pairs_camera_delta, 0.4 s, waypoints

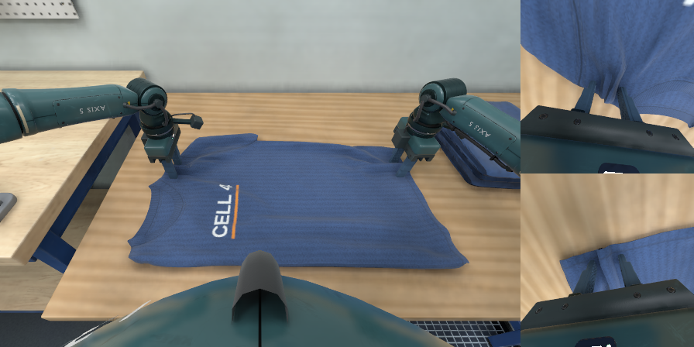R 369 -20 644, 0 67 75, 0 75 -67, 40. L -228 -16 641, 1 67 75, 0 75 -67, 40. Base. Head 0 48. Camera 1280, 0 -67 -74

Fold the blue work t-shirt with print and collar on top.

R: position x=+1 y=+8 z=-3 rotation rx=-0.2 ry=+0.0 rz=+0.0 grip=-10 | L: position x=+0 y=+7 z=-4 rotation rx=-0.2 ry=+0.1 rz=+0.0 grip=-10 | base forward=+0 left=+0 turn_left=+0.0
